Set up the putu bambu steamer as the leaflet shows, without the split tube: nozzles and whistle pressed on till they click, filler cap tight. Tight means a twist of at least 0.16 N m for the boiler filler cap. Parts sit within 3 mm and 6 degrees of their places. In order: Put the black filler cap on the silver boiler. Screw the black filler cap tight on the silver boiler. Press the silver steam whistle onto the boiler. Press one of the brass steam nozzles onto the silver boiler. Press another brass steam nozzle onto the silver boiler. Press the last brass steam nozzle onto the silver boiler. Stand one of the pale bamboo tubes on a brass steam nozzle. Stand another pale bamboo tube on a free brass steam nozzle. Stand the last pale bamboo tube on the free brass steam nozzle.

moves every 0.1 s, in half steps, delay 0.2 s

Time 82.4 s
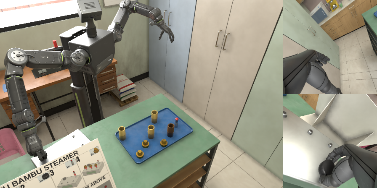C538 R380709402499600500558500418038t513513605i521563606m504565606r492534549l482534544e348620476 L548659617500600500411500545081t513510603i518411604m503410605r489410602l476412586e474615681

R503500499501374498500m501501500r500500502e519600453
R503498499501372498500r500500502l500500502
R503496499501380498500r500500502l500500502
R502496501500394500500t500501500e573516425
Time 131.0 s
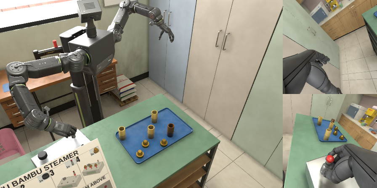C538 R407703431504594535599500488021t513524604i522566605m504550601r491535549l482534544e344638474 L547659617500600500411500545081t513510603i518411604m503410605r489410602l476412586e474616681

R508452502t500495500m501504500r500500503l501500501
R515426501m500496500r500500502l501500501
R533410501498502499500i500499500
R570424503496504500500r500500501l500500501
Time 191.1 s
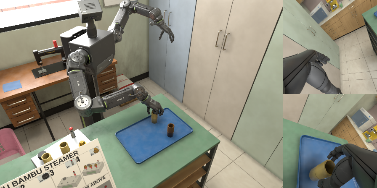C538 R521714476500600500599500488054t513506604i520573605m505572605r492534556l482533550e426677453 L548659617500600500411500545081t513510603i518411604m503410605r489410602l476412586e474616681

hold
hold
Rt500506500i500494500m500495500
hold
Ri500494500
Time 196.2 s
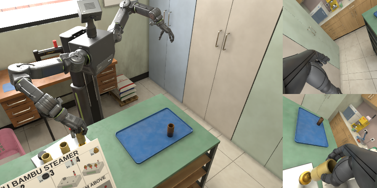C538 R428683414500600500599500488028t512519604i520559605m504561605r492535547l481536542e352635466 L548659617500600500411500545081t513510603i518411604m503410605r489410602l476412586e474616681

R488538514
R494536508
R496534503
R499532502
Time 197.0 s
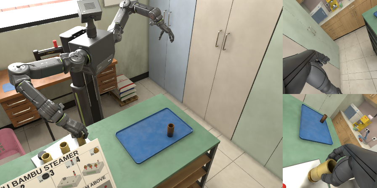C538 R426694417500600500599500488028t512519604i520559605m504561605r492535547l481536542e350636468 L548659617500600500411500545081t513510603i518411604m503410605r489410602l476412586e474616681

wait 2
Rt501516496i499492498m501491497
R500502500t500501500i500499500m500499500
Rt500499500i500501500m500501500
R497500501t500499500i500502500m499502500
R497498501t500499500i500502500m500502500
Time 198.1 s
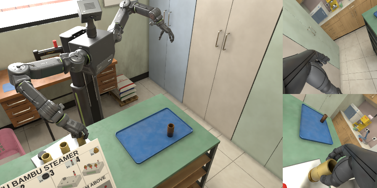C538 R426694417500600500599500488034t512515604i520562605m504563605r492535547l481536542e350636468 L548659617500600500411500545081t513510603i518411604m503410605r489410602l476412586e474616681

R498462504r500499505l501498503
R496440521r500500503l501498503
R495426542r500500502l500499502
R493424572r500500502
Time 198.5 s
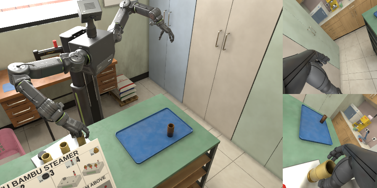C538 R426691417500600500599500488054t512506604i520572605m505573605r492534552l482533547e350635468 L548659617500600500411500545081t513510603i518411604m503410605r489410602l476412586e474616681

R489434598
R488444610l500500501
R488452610r500500501
R489462593
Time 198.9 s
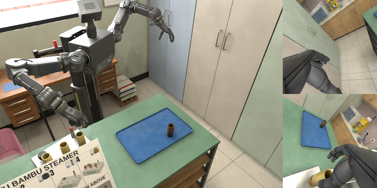C538 R425681424500600499599500488054t512505604i520573605m505573605r492534554l482532549e345631474 L548659617500600500411500545081t513510603i518411604m503410605r489410602l476412586e474616681

R491472572
R497484543
R498492521
hold
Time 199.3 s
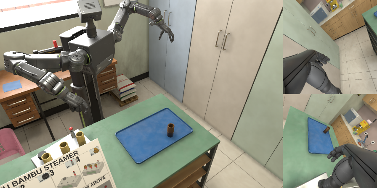C538 R423673442500600499599500488054t512505604i520573605m505573605r492534555l482532549e340627485 L548659617500600500411500545081t513510603i518411604m503410605r489410602l476412586e474616681

hold
hold
hold
hold
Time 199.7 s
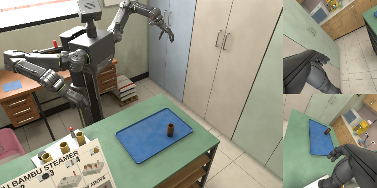C538 R423672444500600500599500488054t512505604i520573605m505573605r492534555l482532549e339627486 L548659617500600500411500545081t513510603i518411604m503410605r489410602l476412586e474616681

hold
hold
hold
hold
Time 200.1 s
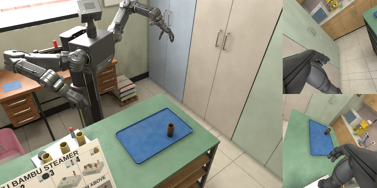C538 R423672444500600500599500488054t512505604i520573605m505573605r492534555l482532549e339627486 L548659617500600500411500545081t513510603i518411604m503410605r489410602l476412586e474616681

hold
hold
hold
hold
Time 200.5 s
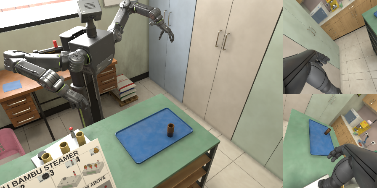C538 R423672444500600500599500488054t512505604i520573605m505573605r492534555l482532549e339627486 L548659617500600500411500545081t513510603i518411604m503410605r489410602l476412586e474616681

done
